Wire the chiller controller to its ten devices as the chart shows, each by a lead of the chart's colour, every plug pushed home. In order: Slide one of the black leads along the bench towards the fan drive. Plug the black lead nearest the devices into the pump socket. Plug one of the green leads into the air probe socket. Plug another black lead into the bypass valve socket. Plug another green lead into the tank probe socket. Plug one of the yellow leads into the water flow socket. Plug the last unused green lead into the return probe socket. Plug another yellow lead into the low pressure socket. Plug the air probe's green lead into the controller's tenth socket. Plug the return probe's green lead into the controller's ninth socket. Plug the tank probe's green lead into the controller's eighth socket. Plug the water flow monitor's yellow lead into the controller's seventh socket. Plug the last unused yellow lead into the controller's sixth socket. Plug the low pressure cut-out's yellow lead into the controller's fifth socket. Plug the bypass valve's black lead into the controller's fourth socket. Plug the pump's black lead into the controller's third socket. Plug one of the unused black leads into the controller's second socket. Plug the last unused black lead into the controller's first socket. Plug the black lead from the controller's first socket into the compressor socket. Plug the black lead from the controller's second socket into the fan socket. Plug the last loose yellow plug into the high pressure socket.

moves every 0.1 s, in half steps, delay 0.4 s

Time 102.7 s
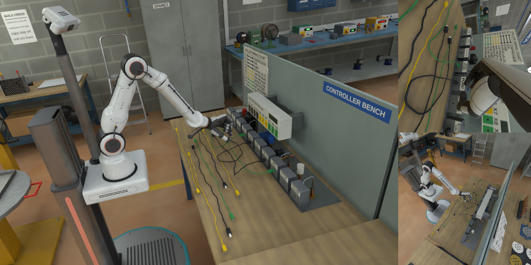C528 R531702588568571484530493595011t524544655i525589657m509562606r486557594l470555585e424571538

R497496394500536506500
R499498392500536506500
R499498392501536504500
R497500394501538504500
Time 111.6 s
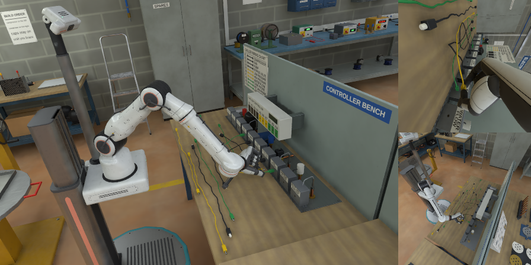C528 R561712522577561516481499598000t524551655i526580657m509565589r485562579l469560572e452594501

Rt502509496i502490495m500500499
hold
Rm500500501r500499500l501500501
R497498503
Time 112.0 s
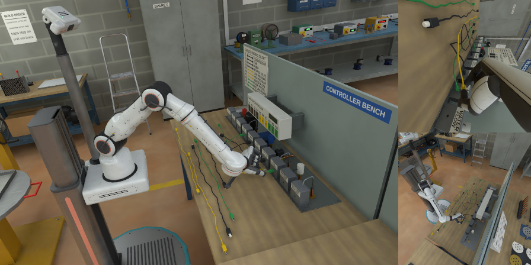C528 R561712522577561516479500598000t524551655i526580657m509565589r485562579l469560572e452595501

hold
hold
hold
hold
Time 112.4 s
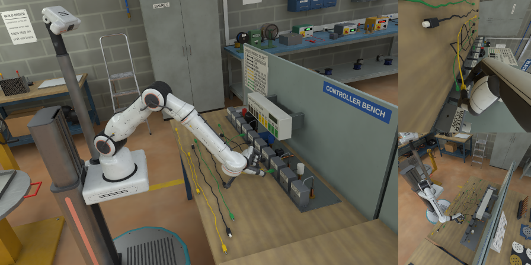C528 R561712522577562516479500598000t525551655i526580657m509565588r486561579l468560571e452594501

hold
R503504495
R512510487500498500500
R523522472
R534530460502498499500
R541536453500496497500t501510495i502489494
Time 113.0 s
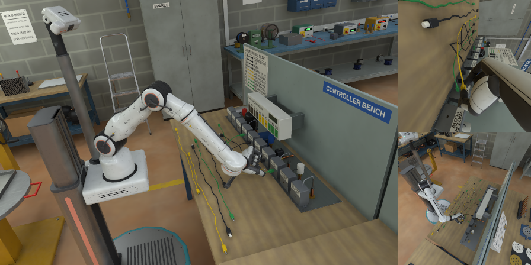C528 R561713522577561516479500598000t525551655i526580657m509565588r486561579l468560572e453595501

R544534453t501509496i502490495
R538526467
R531516481500500500500t502511495i503488493
R529506493t502514494i503486492
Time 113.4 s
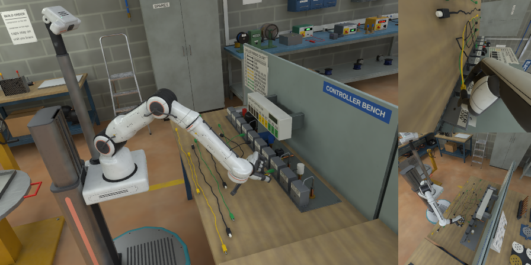C528 R569719514577561519477500597000t525551655i526580657m509565588r486561579l468560572e458605496

R524502500499500498500t501509496i501490494
R517498504t501510496i501489494
R510498502t501509496i501490495
R507496502
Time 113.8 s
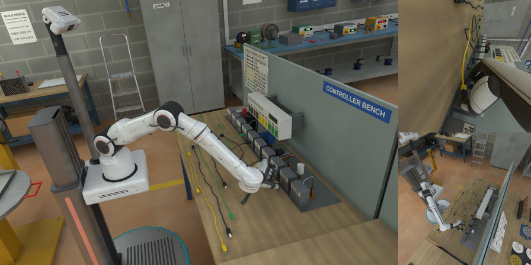C528 R575724509577561519476500597000t525551654i527580657m509565588r486561579l468560572e462614493

R504498502
R504496502
R504498502
R504498502
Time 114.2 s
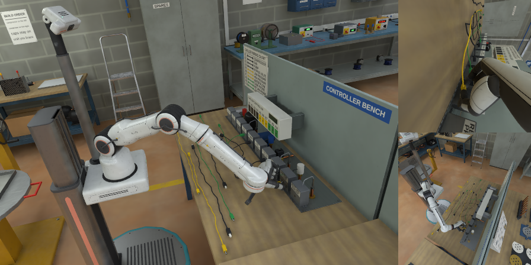C528 R579724509577561519476500597001t525550655i526580657m509565588r486561579l468560572e464618493

hold
R501498502t501511496
Rt502513495i503488493
Rt502515494i503486492
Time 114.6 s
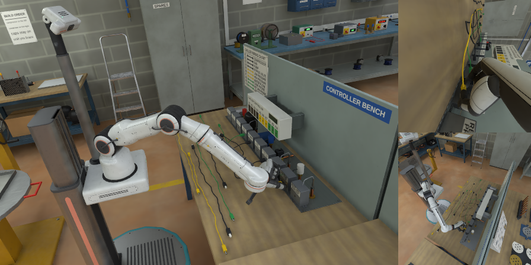C528 R581724509577561519476500597001t525550654i526580657m509565588r486561579l468560572e464619493

Rt502517493i503484491
Rt503519491i503482489
Rt503521490i504480488
hold
R503498503
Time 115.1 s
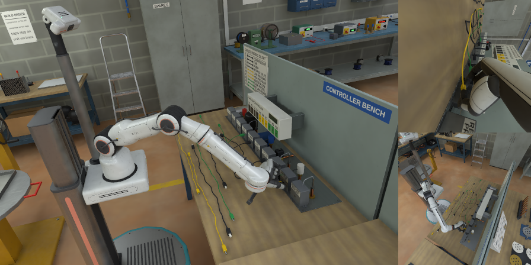C528 R581724509577561519476500597000t525551654i527580657m509565588r486561579l468560572e464619493

R505500503
R511500504
R512500505
R514500504
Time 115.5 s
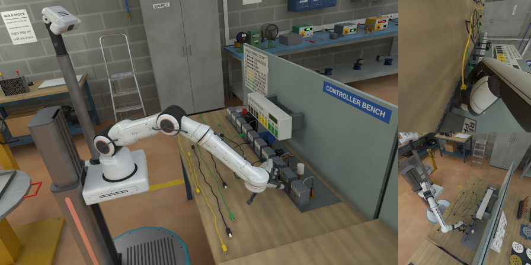C528 R581724509577561519476500597000t525550655i526580656m509565588r486561579l468560572e464619494

R515500505
R517500504
R517500504
hold
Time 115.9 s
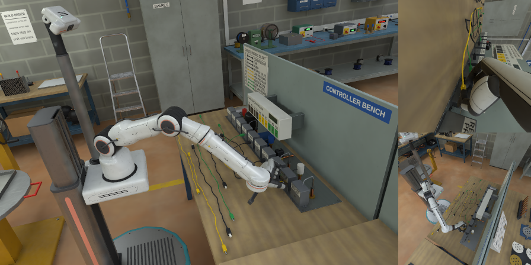C528 R582724509577561519476500597001t525550654i526580656m509565588r486561579l468560572e465620494

hold
R505500503
R498498501t501516493i503485493
Rt500506498i501495498
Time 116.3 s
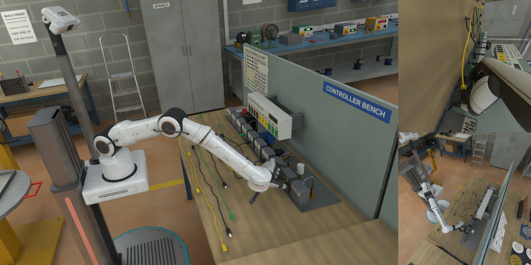C528 R583724510577561519476500597001t526550654i526580656m509565588r486561579l468560572e465622494

Rt500499500i500501500
Rt500498500
Ri500501500
hold
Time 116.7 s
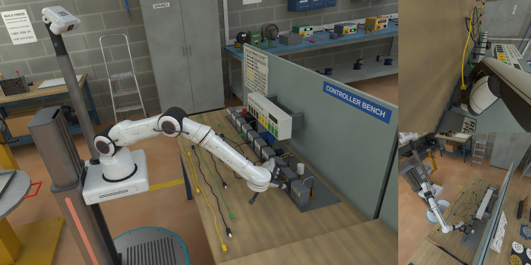C528 R583724509577561519476500597001t526550655i526580656m509565588r486561579l468560572e465621494

R497496500
R493490498
R487480498t500501499
R482470497500502500500
R478466496503504500500i499501499m500500501r500500501l500500501
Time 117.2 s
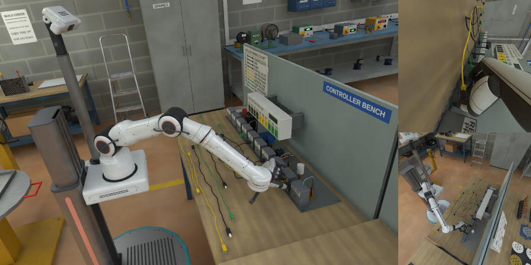C528 R584724510577561519476500597004t526548655i526581656m509565588r486561579l468560572e465621494

R472464495507510502500t499501500i499502500m500499507r500499502l500499502
R468466494508518503500t499499500i499504500m500497510r500497508l501497507
R462466493510524502500t499495501i499507501m500497511r500495508l502497509
R455464491511528504500m500500505r500498509l501499505
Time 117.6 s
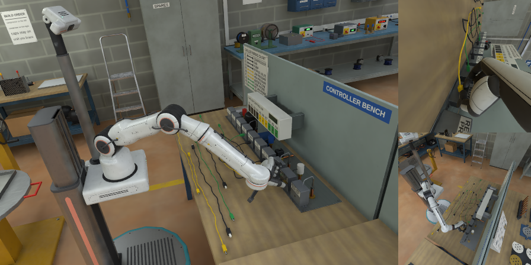C528 R581720509577561518477500597003t526548654i526581656m509565588r486561579l468560572e462614494

R451462490511532504500m500500503r500499506l501500502
R451462487510532502500m500500503r500501505l500500502
R450468485508534503500m500500503r500500503
R449472481505534503500m499500503r500500502l500500502
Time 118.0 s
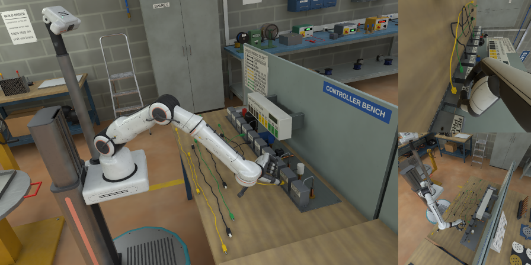C528 R574712507579561511492493599007t525546654i525587657m509561600r486557587l469556580e455601495

R449478478504534505500m499500503l501500502
R449482472502534506500
R451488468501534507500l501499501
R450492464501534507500l500499501
